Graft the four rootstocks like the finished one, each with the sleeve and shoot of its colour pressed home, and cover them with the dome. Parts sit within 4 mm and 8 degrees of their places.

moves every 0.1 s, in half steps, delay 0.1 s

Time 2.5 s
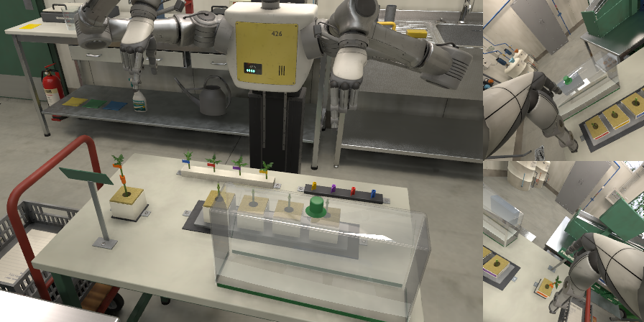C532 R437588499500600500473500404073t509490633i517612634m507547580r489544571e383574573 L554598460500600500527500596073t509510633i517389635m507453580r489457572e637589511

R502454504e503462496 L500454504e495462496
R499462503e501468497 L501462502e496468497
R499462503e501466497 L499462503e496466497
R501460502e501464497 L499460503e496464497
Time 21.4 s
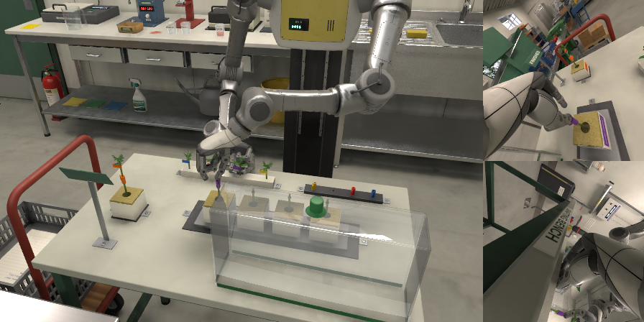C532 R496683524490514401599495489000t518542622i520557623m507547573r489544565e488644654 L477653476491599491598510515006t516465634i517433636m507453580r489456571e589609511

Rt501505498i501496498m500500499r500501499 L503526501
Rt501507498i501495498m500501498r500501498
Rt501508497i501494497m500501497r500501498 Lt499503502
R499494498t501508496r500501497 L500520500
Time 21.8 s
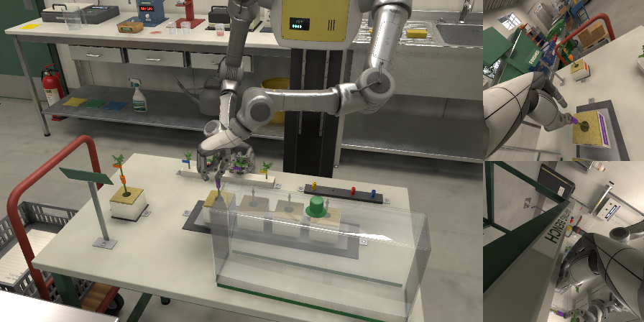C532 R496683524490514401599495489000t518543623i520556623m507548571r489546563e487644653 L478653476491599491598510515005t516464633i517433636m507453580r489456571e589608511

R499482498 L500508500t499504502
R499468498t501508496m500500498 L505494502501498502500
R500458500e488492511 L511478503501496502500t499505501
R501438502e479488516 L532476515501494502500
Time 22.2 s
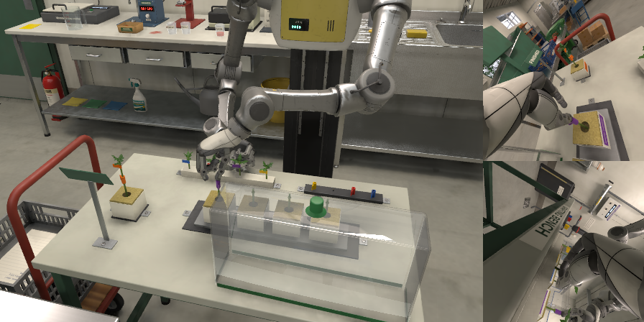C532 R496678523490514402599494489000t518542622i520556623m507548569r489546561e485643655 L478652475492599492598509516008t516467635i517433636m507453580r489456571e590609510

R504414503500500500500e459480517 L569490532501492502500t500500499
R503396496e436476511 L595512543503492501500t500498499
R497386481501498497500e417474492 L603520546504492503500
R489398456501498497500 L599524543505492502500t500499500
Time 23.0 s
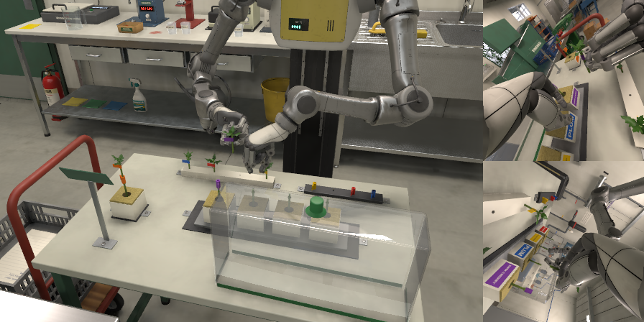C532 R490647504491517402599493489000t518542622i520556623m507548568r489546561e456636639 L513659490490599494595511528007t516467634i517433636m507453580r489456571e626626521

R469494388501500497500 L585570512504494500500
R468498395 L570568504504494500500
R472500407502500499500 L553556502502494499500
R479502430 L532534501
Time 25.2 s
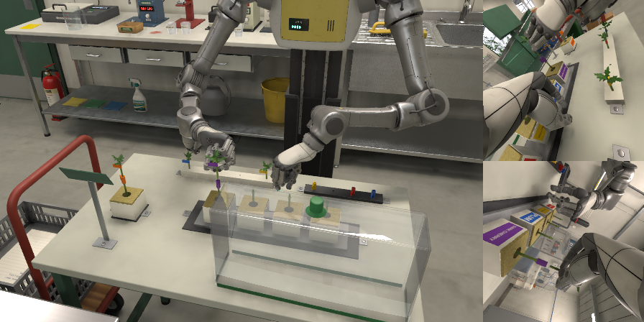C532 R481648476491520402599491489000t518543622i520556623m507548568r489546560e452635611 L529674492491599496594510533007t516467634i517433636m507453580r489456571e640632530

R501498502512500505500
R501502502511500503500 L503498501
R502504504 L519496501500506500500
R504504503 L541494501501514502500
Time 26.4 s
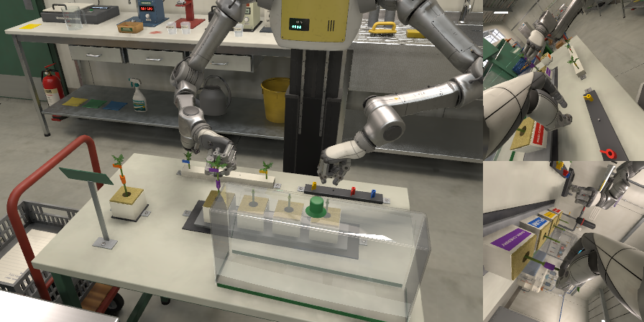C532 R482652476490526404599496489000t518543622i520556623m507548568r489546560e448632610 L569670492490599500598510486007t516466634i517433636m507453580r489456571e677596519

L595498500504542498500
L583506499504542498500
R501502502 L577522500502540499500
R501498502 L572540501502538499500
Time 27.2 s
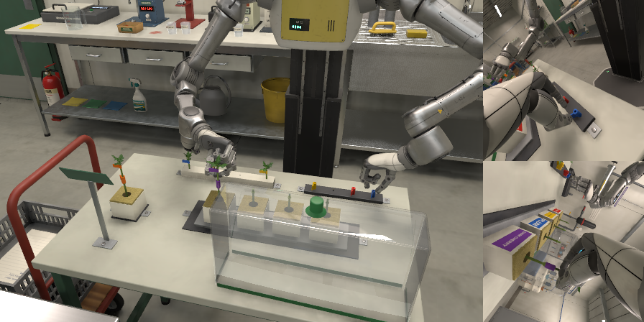C532 R482653476490527404599496489000t518543622i520556623m507548568r489546560e448632610 L596679493491599506581511442007t516466634i517433636m507453580r489456571e680592520

hold
hold
hold
Rt500505498i500498500 L500508500t501496500i500505500
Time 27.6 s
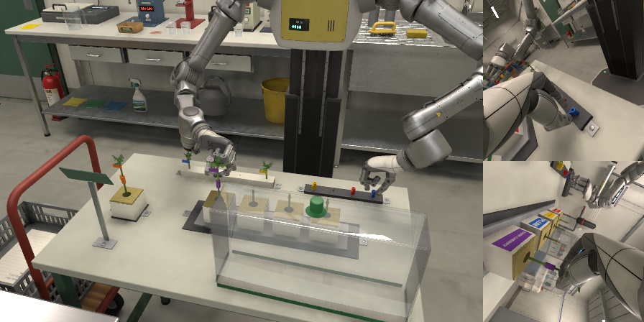C532 R482653476490527404599496489000t518542622i520556623m507548568r489546560e448632610 L596680493491599506581511442007t516466634i517433636m507453580r489456571e679592519

Rt500501500i500499500 L500518500t501495500i500506500
Rt500499500i500501500 L500520500t501495500i501507500
L500514500t501495500i501507500
Rt500499500i500502500 Lt501496500i501507499
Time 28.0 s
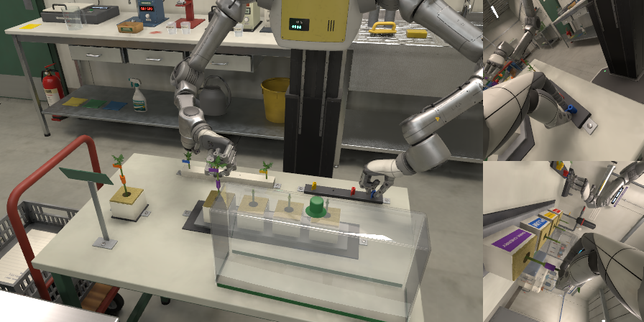C532 R482653476490527404599496489000t518541622i520557623m507548568r489546560e448632610 L596684492491599506581511442000t517461634i518440636m507453580r489456571e678594520

R499498503t500498500i500502500 L501502502t501496500
R500498513t499494500i499505500m500500501r500500501 Lt500499499
R502498526t499490500i499509500m500499506r500498505 Lt501494498i501506498m500500499r500500499
R505494545t499493500i499509500m500498508r500499506 Lt501491496i502511496m500500496r500500497
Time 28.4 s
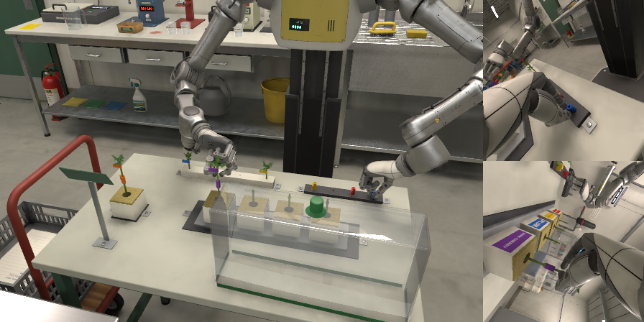C532 R482653478490527404599496489003t517536622i519563623m507548570r489546562e447632612 L596684492491599506581511442000t517459634i518443636m507453580r489456571e678594520

R504490563m500499508r500499506 L499498503t501489496i502513495
R498490587498500501500i499503500m500500506r500499506 Lt501490497m500500497r500500497
R487492601 L499496503t501490497i502512496m500500497r500500497
R471494605496500500500r500499503 L501486502t501490497m500500497r500500497
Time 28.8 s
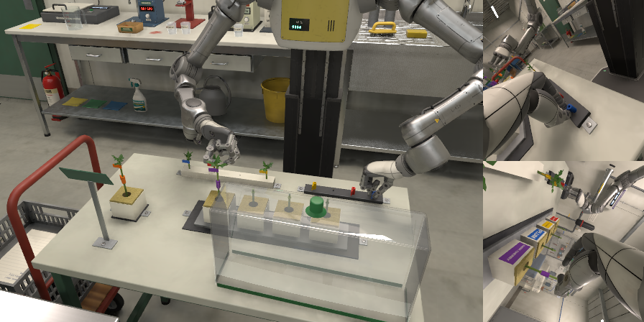C532 R481651494490526404599496489009t517532622i518569623m507547579r489544570e445630628 L596684492491599506581511442000t517459634i518444636m507453575r489456567e678594520

R459496603493500499500 L500472500t501489497m500500497r500500497
R451500600491500500500e544506606 L496452500500494500500t501489497m500500497r500499497
R448502599491500500500e545500599 L487436498500488500500t501489496m500500497r500499497
R445502598491500500500e542492593 L463428490500480500500t501489496m500500497r500499497
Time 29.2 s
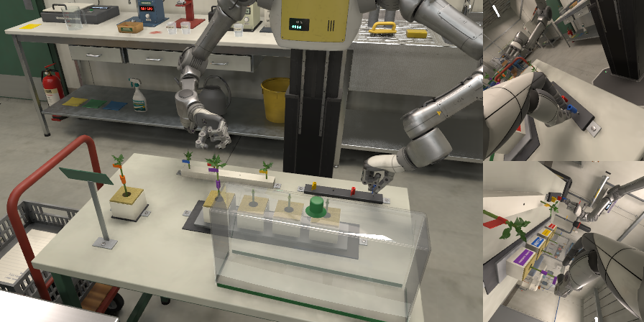C532 R472651515491522403599496489010t517532622i518569623m507547579r489543571e452630650 L595675492491599506583510445000t517458634i518444636m507453571r489455563e681590519

R445502598492500502500e540486585 L435432484500474500500
R445504598492500502500 L411444476500474500500t501489497m500499498r500499498
R447510598493500499500m499500501 L400460473500476500500t501489497m500499498r500498499
R449526592493500499500 L398466472500476500500t501489496
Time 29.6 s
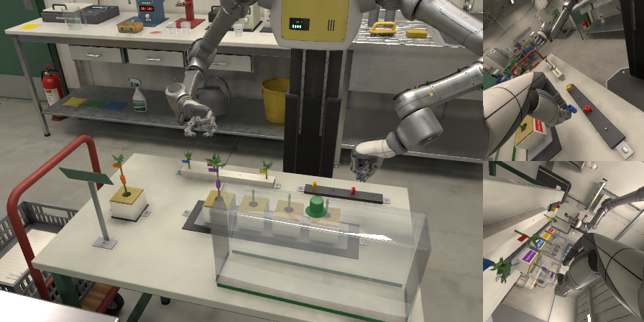C532 R461651535491517402599495490010t517532622i518569623m507547580r489543571e459626667 L579664487491600504591510461000t517458634i518444636m507452569r489454560e676588514

R453546583493502499500 L396468473499476503500
R466572561494502501500 L396468473499476503500e438510463
R481594537 L398470472498476501500
R492604515 L397468470498476501500
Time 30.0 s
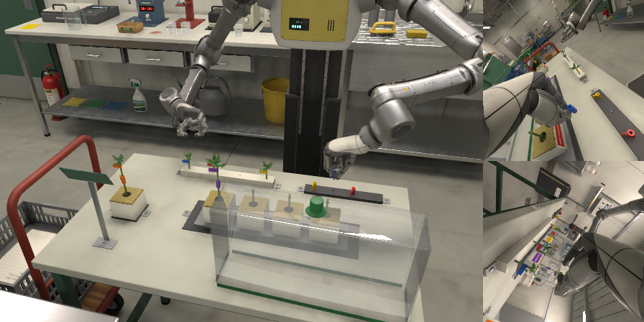C532 R454665547491513401599495490010t517532622i518569623m506547580r489543571e467628671 L558657481490599503597510477000t517458634i518444636m507452568r489453560e663590506

R498600505 L397470470498476501500
R500576500 L397470470498476501500
R501550502 L398472472498476501500
R502524504 L396474473498476501500
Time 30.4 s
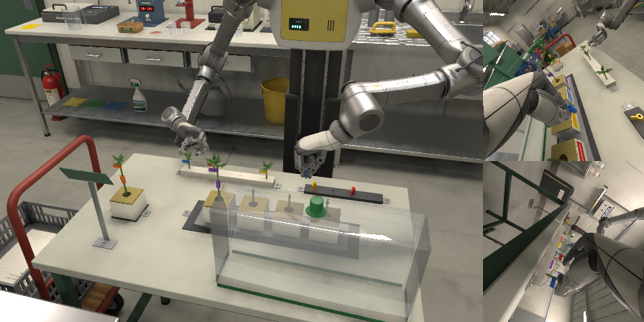C532 R454681548491513401599495490010t517532622i518569623m506547580r489543571e470633665 L536652475490600502599510493000t517458634i518444636m507452568r489453560e647593501

L395480471498476501500
L395490471498476501500
L399496471498476501500
L418504477496480502500
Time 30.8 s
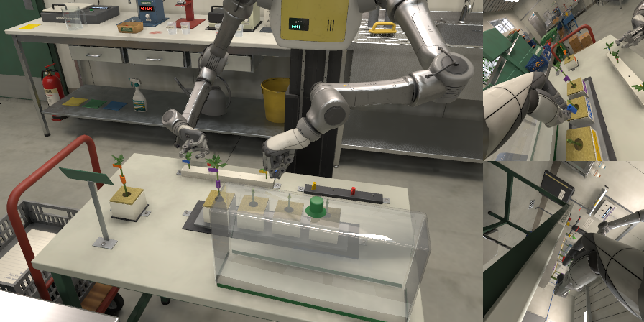C532 R454682548490514401599495490010t517532622i518569623m506547580r489543571e470634664 L515649469490600500599510509000t517458634i518444636m507452568r489453560e627596498

L442510483496484502500
L469520492
L487522496
L497516499
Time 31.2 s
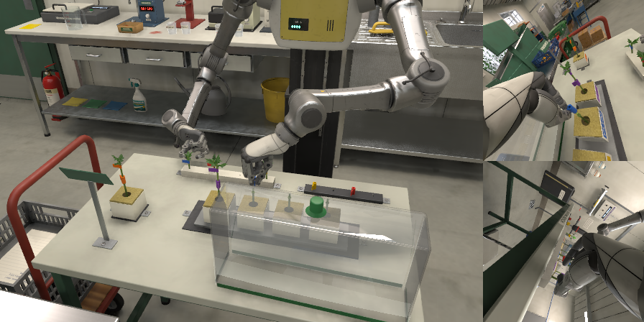C532 R454682548490514401599495490010t517532622i518569623m506547580r489543571e470633664 L505652466490599499598510516000t517458634i518444636m507452568r489453560e618599499

hold
hold
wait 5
L504498500
hold
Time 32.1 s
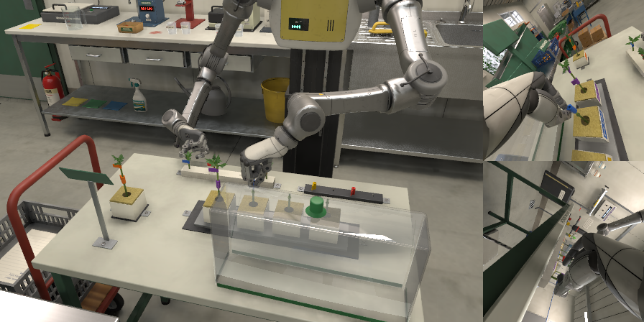C532 R454682548490514401599495490010t517532622i518569623m506547580r489543571e470634664 L505653466489599498598511516000t517458634i518444636m507452568r489453560e618600499

hold
hold
R501498484 L502500504495500498500
R499500467 L502502504490500498500
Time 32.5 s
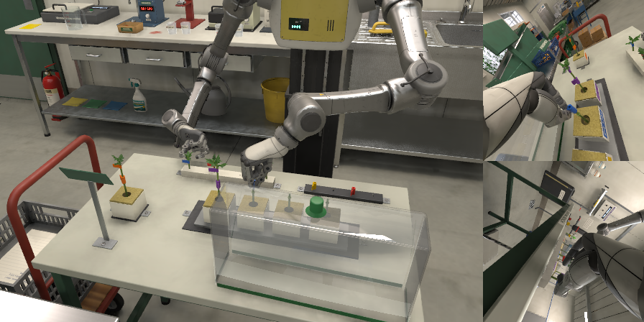C532 R454682547490514401599495490010t517532622i518569623m506547580r489543571e470634664 L506653466490599497598510516000t517458634i518444636m507452568r489453560e618600499

R497500454 L502506504
R497502454 L503508501
R498502458502500499500 L503508501
R499500469 L503508501
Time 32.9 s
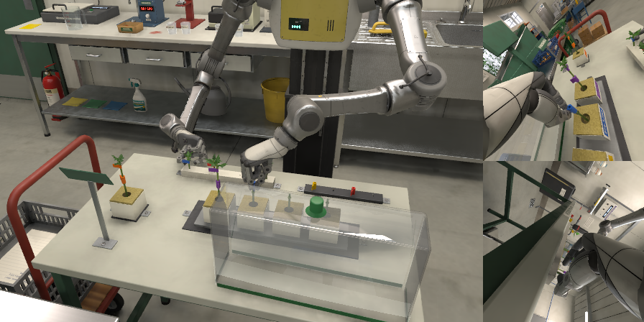C532 R453683538491514401599495490010t517532622i518569623m506547580r489543571e468636656 L506655466490599494598510516000t517458634i518444636m507452568r489453560e618601500

R501498484500500500500 L504508503
L504508503
hold
L503502501
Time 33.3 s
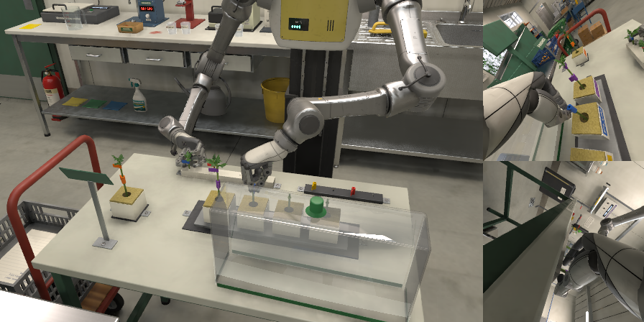C532 R452683535491514401599495490010t517532622i518569623m506547580r489543571e467637654 L506657466490599494598511516000t517458634i518444636m507452568r489453560e618602501

R501498502
hold
hold
hold
R503498501t500504500i500497500 Lt501495498i501506498
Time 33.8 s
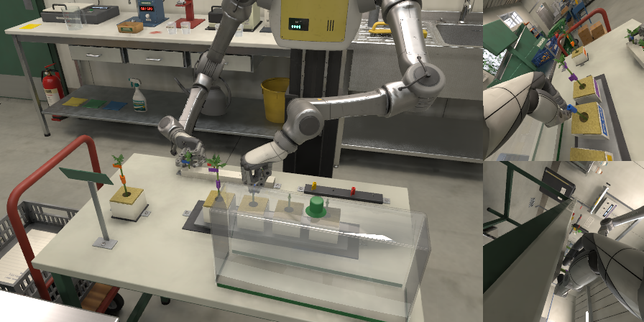C532 R452683536491514401599495490010t517532622i518569623m506547580r489543571e467637654 L506657466490599494598511516000t517458634i518444636m507452568r489453560e618602501

Rt501505500i501496500 L503500501t500501500i500501500
Rt501505500i501495500 Li500499500
Rt501505500i501495500 L502498504
Rt501505500i500495500 L504496503t500501500i500499500
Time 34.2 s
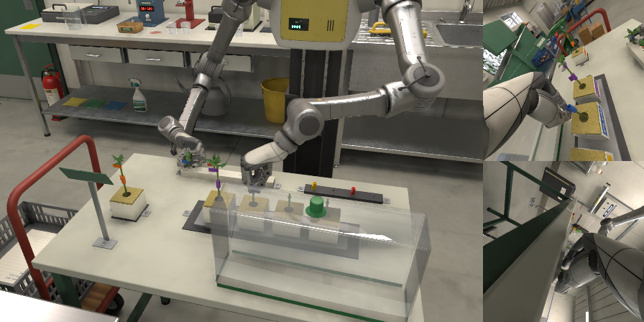C532 R452683535491514401599495490002t518538622i519565624m506546580r489543571e467637654 L506657466490599494598511516000t517460634i518443636m507452568r489453560e618602501

Rt501505500i500495500 L503494501i500499500
Rt501505500i500495500 L503492501t499505500i499495500m500500501
Rt501505500i501495500 L501488502t499508500i499490499m500501506r500502505
R503498501t500501500i500495500 L501480502t499506500m500501504
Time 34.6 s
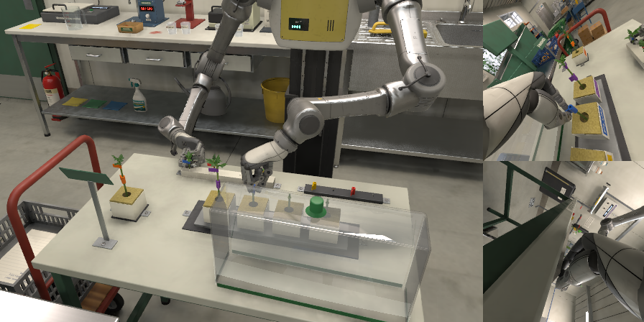C532 R452683535491514401599495490000t518543623i519560624m506546580r489543571e467637654 L506656466490599494598510516003t516465634i518438636m507452570r489454561e618602501

Rt500502499i500498499 L500470504i499495500m500501507r500501506
Rt501505498i501495497m500501498r500500498 L493472508t500499500m499499504r500501506
R502496499t501509496i502493495m501500496r500500497 L485480515m499499504r500501505
R503486501t501507497i501494497r500500497 L481492516m500500502r500501504
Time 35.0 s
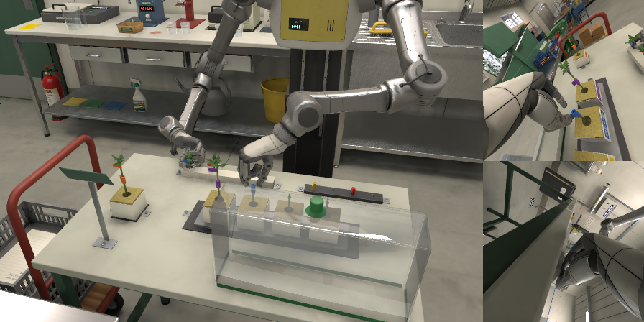C532 R452683535491514401599495490000t519544622i520558623m507547578r489543569e467637654 L504651467490599494598511516008t516467634i517433636m507452576r489456569e617600500

R503474501t500505498i500497498m500500497r500500497 L483500515m500500502
R503464501m500500497r500500497 L493510508m500500502
R502456499m500500497r500501497 L500516504m500500502
R503434501500500500500t501505498i501496498m500500497 L503518501
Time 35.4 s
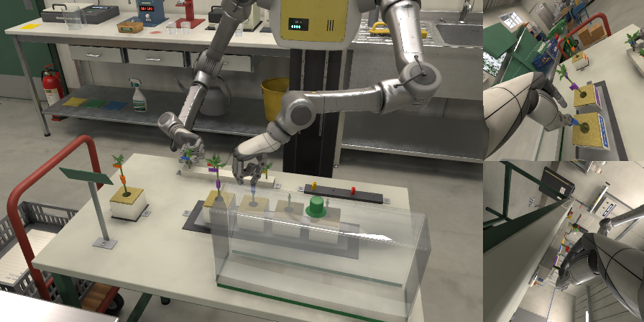C532 R453677535491514401599495490000t519544622i519558623m507547574r489544565e466635657 L501653469490599494598511516007t516466634i517433636m507452579r489456571e615602500

R503414501t501506497i501495498m500500497r500501498 L503522501m500501501
R509398495t501507497i501494498r500501498 L503524501
R517396485501500497500t501508497m500501497r500501497 L502526499
R540406468 Lt500503502
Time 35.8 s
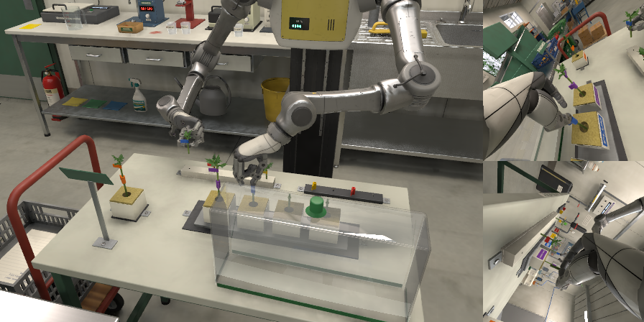C532 R454658535490515402599495489000t519544622i520558623m507547570r489545563e460628663 L502653469491599494598510516005t516464633i517433636m507453580r489456571e615602501

R561426452 L500524500
R578452441499498498500t501508496m500501498r500501499 L502514499
R586472435502498499500 L503502501t499503502
R591488432 L508486503501498502500t499504501e513494495
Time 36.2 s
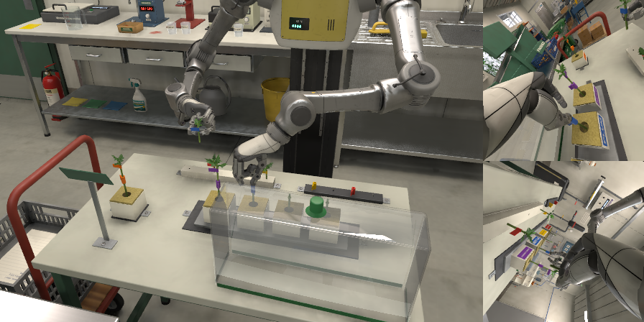C532 R469647523491516402599494489000t519544623i520558623m507549568r489546561e456629658 L502653469491599494598510516006t516465635i517433636m507453580r489456571e614601500

R595494435 L518474509501496502500
R597496436499500498500e508532433 L550480523499494503500t500501500
R598496438501500497500e506530425 L584502540501492502500t500499499
R596498434 L601518547501492502500
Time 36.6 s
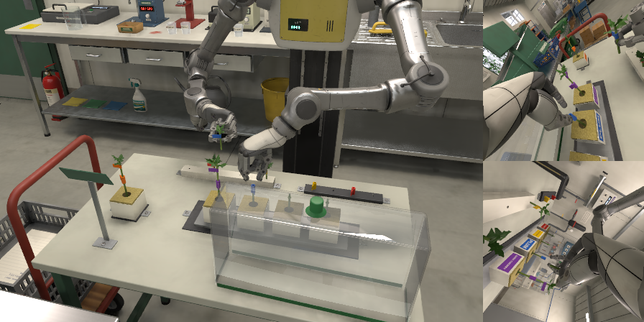C532 R487646509490517402599492489000t519544622i520558623m507549568r489546561e457635645 L510650473491599494597510520008t516468635i517433636m507453580r489456571e625603501

R591498428 L600522545503492501500t500499499
R579500418502498499500 L597526544503492501500t500499500
R566502409 L596530542504492500500
R547500399 L596540538504492500500
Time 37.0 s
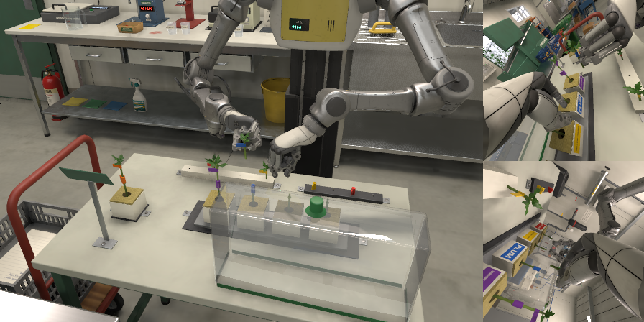C532 R503646493490517402599492489000t519544622i520558623m507549567r489546561e456638625 L530656481490599495596511526007t516466634i517433636m507453580r489456571e645609510

R529500395502498499500 L592550529502492499500
R508502403504498498500 L586564518502492499500
R497504420 L576570508502494499500
R493508447 L560564503502494499500
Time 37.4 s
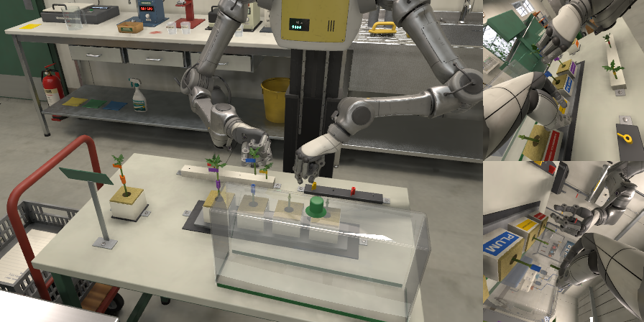C532 R506646473491518402599491490000t519544622i520558623m507549567r489546561e457638605 L548668485490599496594511531007t516466634i517433636m507453580r489456571e660614520

R495510473 L540546504502496499500
R496508493 L522524502
R497502499
hold
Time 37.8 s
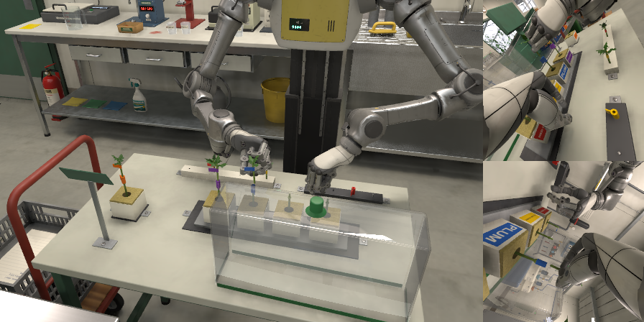C532 R505648470492519402599491490000t519544622i520558623m507549567r489546561e460639602 L553674485490599496594510533007t516466634i517433636m507453580r489456571e664615524

hold
L499498503
hold
hold
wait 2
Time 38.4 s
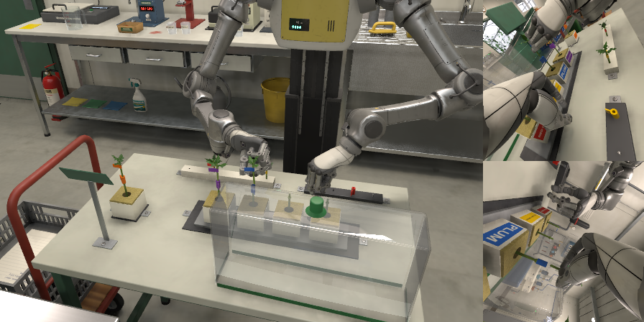C532 R505648469491519402599491490000t519544622i520558623m507549567r489546561e460639602 L553674485490599496594510533007t516466634i517433636m507453580r489456571e663615524

R499498503 L496500502
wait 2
R499498503
hold
R501498502501500502500
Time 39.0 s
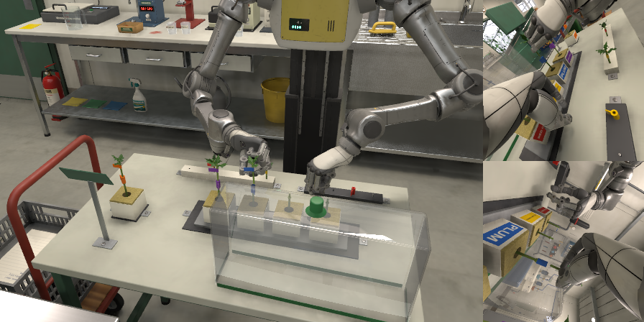C532 R505648469491519402599491490000t519544622i520558623m507549567r489546561e459639602 L552674485491599496594510533007t516466634i517433636m507453580r489456571e663615524

R501496502505500504500
R498496501506500508500
R498498501508500507500
R499502503507500505500 L500498504
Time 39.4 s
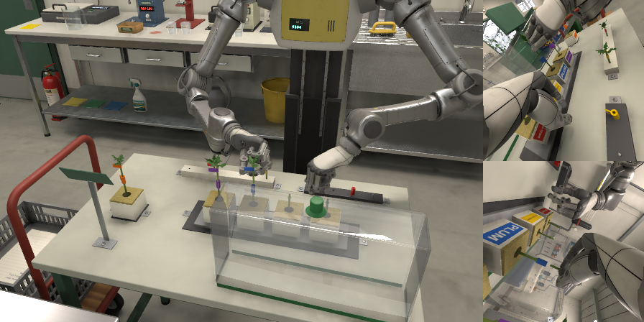C532 R505648469490522403599495489000t519544622i520558623m507549567r489546561e451633599 L553674485490599496594510533007t516466634i517433636m507453580r489456571e663615524

R499504503505500504500 L500494509500504500500
R502506504 L502492517500512500500
R501506502 L500488527500524500500
R501510502 L501486536501534502500
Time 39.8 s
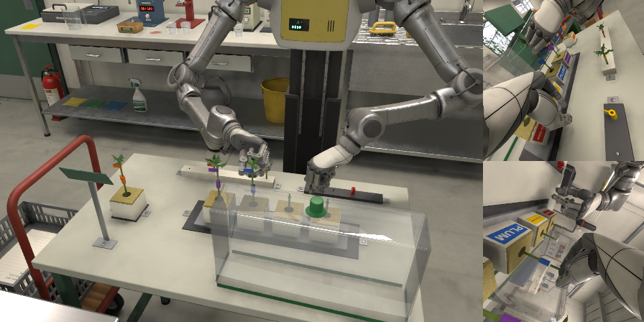C532 R505649470490524403599498489000t519544622i520558623m507549567r489546561e449630597 L553674487491600497596510528007t516466634i517433636m507453580r489456571e664612522

R499510503 L502486539501538502500
R502512504 L502490539500540500500
R501510502 L502492538500542500500
R498510501 L500496534502542499500
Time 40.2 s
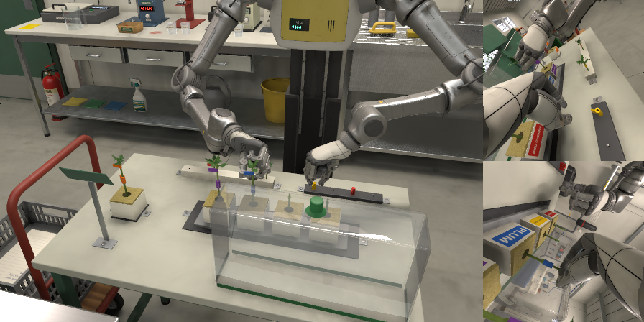C532 R505652470490524403599498489000t519544622i520558623m507549567r489546561e452633598 L553672495490599499599510501007t516466634i517433636m507453580r489456571e665601514

R499508503 L501498531502542499500
R499508503 L500504530502542499500
Ri501495498r500500499 L500510527502542499500
L500518525502540499500
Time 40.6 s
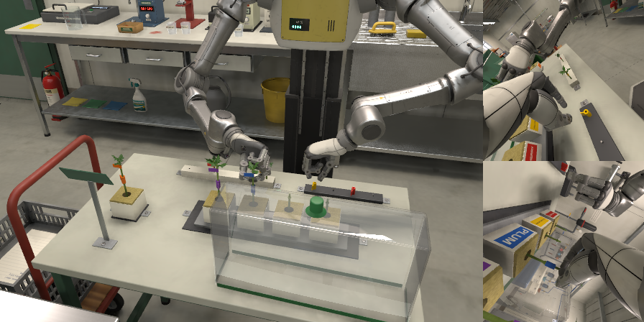C532 R505653469490524403599498489000t519544622i520558623m507549567r489546561e453634599 L553672501490599502595510472007t516466634i517433636m507453580r489456571e660591505

R499502503 L499526521502540499500
R499498503 L498532514502538499500e452496478
L498528510500530500500
L498518505500520500500
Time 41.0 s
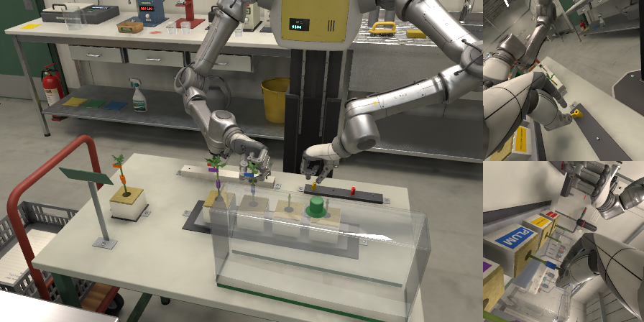C532 R505653470490524404599498489000t519545622i520558623m507549567r489546560e453634599 L553678504491599505585510448007t516466634i517433636m507453580r489456571e652589501

L500508504500510500500
hold
hold
hold
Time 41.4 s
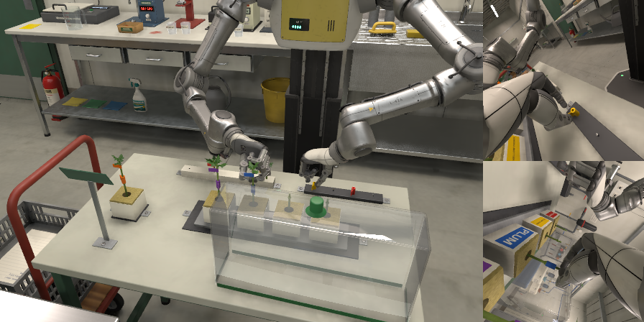C532 R505653470490524404599498489000t519545622i520558623m507549567r489546560e453634599 L553680505491599506581511442007t516466634i517433636m507453580r489456571e651590501

hold
Rt501504498i500498499 L500510500t500496500i500504500
Rt500499500i500499500 L498520501t501495500i500505500
Ri500501500 L498522501t501495500i501506500
Rt500499500 L498514501t501495500i501506500
Rt500499500i500501500 L499508503t501495500i501506500
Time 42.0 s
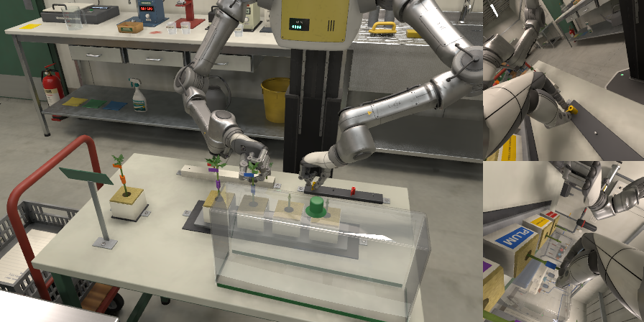C532 R505653470490524404599498489000t519544622i520559624m507549567r489546560e453634599 L553683504491599506581511442000t517461634i517439636m507453580r489456571e649593501

R501498502t500498500i500501500 L501502502t501495500i501506500
R502498512t499495500i499505500m500500501r500500501 Lt500499500
R505496527t499491500i499510500m500499506r500498505 Lt500496498i500506497r500500499
R506494551t499491500i499509500r500497507 Lt501491496i501509496m500500497r500500497
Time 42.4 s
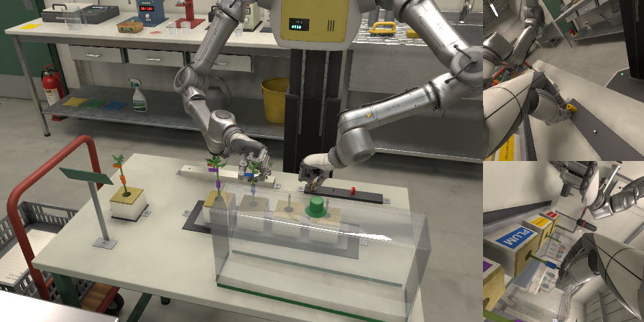C532 R505653471490524404599498489000t518540622i519563624m507549568r489546561e452633601 L553684504491599506581511442000t517459635i518443636m507453580r489456571e649593501

R508490572i499505500m500500506r500497507 Lt502486495i502509496
R513488595497500499500m500500506r500499506 Lt502485495m500500496r500500497
R521490609496500500500m500499506 L501496502t501487496i501507497m500500497r500500497
R528492614493500499500i500499500m500500502 L501486502t502487496m500500497r500500497
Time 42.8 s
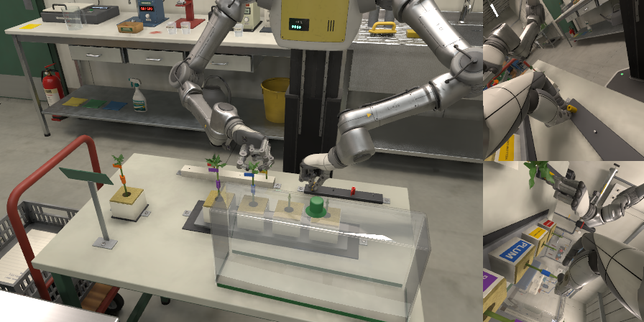C532 R507652487490524403599497489009t517533622i518570624m507548577r489543569e447632615 L552684504491599506581511442000t517459634i519446635m507453576r489456568e649593501

R532496614493498499500m499500502r500500501 L501474502t502487496i501507497m500500497r500500497
R535500615490498498500 L500454500500492500500
R531504612490500498500m500500502 L496438493500482500500t502487496m500500497r500499497e519456488
R532520609490502498500e653534650 L488426477500472500500e518452486
